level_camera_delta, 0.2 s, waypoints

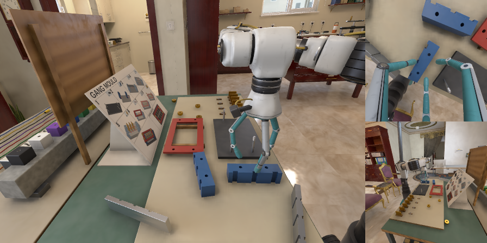R 177 345 396, 0 100 0, 9 0 100, 62, tips 0 -37 199, 32 19 200, -32 19 200. Base. Camera 417, -3 47 88, 100 6 0

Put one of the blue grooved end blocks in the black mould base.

R500502501500500500501t500500500i500500499m499500499
